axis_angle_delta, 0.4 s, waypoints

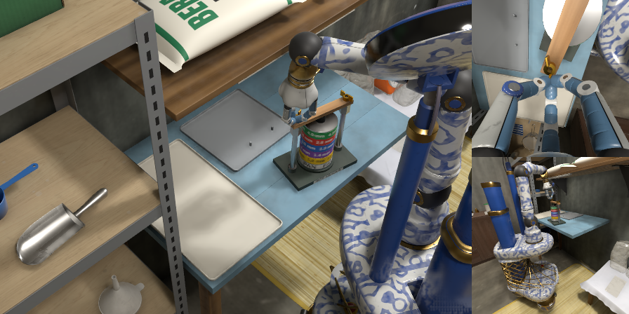R 238 314 992, 17 -1 -98, -98 -14 -17, 0, tips 0 -7 146, 8 4 145, -4 4 145. Base. Camera -827 715 2091, 65 -16 -74, -23 -97 0

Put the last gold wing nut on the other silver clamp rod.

position: 0.9 0.4 0.5; rotation: 0.17 -0.01 -0.99 30.2; gripper: 1.7; thumb: 0.2 2.0 -1.3; index: -2.4 -1.8 -2.1; middle: 1.7 -1.1 -1.3
base: 0.0 0.0 0.0
